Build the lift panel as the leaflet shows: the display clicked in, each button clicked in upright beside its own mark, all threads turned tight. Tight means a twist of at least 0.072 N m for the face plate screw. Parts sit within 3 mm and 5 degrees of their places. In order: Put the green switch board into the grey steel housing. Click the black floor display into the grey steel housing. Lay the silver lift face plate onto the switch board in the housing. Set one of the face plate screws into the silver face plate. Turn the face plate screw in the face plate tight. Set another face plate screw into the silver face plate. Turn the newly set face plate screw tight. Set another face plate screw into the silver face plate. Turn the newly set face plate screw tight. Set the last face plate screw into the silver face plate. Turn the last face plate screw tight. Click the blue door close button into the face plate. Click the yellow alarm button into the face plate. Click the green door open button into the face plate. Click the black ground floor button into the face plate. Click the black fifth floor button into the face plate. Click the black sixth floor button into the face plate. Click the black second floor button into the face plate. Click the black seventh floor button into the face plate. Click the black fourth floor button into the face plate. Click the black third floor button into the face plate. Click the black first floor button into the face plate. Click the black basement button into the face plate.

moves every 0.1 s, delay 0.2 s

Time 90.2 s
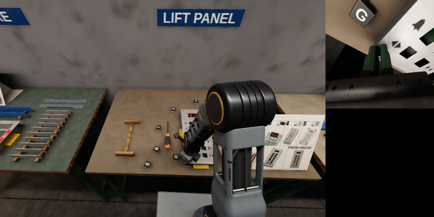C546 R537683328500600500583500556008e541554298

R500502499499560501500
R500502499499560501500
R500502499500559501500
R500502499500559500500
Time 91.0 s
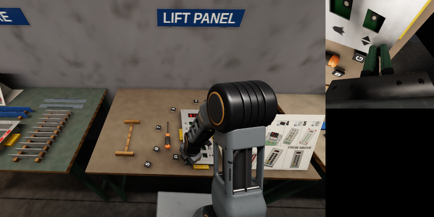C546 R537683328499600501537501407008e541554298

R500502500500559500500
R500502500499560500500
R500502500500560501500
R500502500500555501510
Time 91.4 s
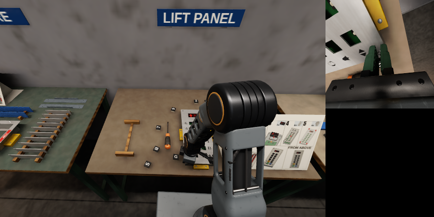C546 R537683328501600501451501413008e541554298

R500502500500538500507
hold
R500502500500483500500
R500501500500455500500
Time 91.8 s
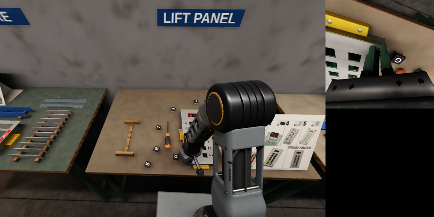C546 R537684328501600501408501462008e541554298

R500500499500442500500
R500500500500441500500
R500500500500441499500
R500500500500441500500
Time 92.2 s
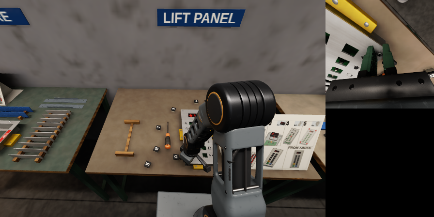C546 R537684328500600501450501413015e541554298

R500500500500441500500
R500500500500440500500
R500500500500441500500
R500500500500441500500
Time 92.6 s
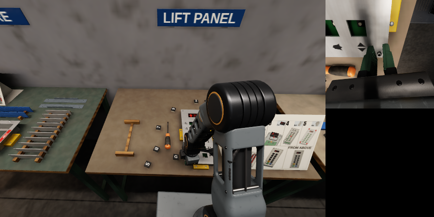C546 R537684328499600501537501407015e541554298

R500500500500441500500
R500500500500440499500
R500500500500441499500
R500500500500441500500
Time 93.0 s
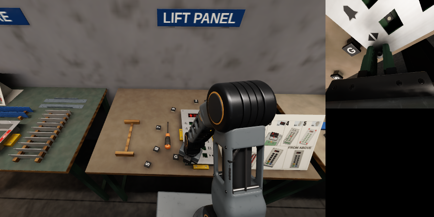C546 R537684328499600500596501471015e541554299

R500500500500441500500
R500499500500441500500
R500499500500440500500
R501500500500441500500
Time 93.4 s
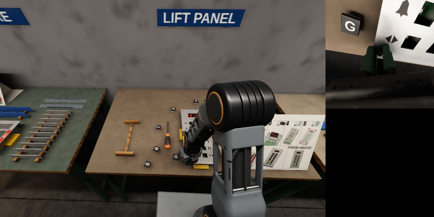C546 R537684328499600499583501556015e541554299

R501500500500441500500
R500500500500440500500
R500500500501440500500
R500500500501441500500
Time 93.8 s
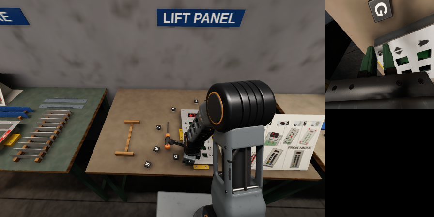C546 R537684328500600499508501600015e541554298

R500500500500441499500
R500500500500441499485
R500500500500441500500
R500500500500445500500
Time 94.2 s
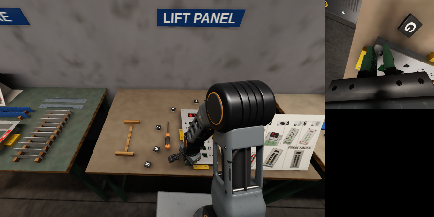C546 R537684328501600499426501568015e541554298

R500500500500465500500
hold
hold
R500500500500500500500
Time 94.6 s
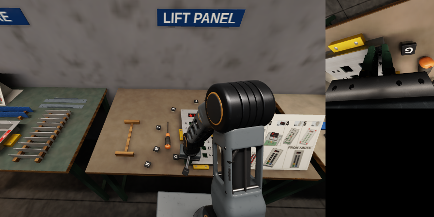C546 R537684328501600500401501511008e541554298

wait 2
R500500500500525500500
R500500500500549500500
R500500500500557500500
R501500500500558500500
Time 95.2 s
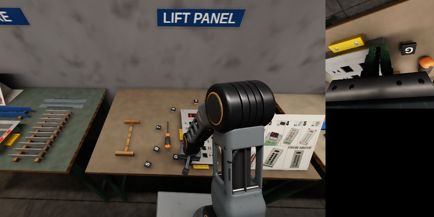C546 R537684328501600500407501536008e541554298

R501500500500558500500
R501500499500559500500
R501500499500559501500
R501500499500558501500
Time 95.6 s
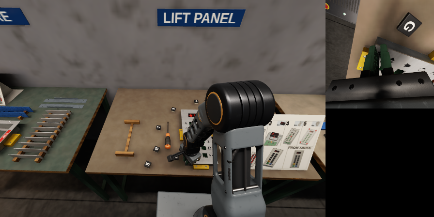C546 R537684328501600499467501595008e541554298

R500500499500559500500
R500500499499558500500
R500500499499559500500
R500500499500559500500
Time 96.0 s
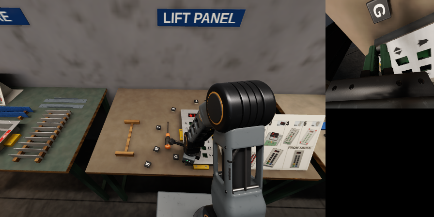C546 R537684328500600499552501585008e541554298

R500500499500559500500
R500500499500559501500
R500500499500559501500
R500500499499558501500
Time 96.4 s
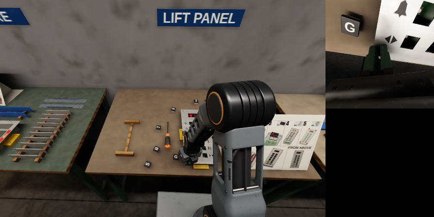C546 R537684328499600500599501513008e541554298

R500500499499558501500
R500500499500558500500
R500500499500559500500
R500500499500559501500
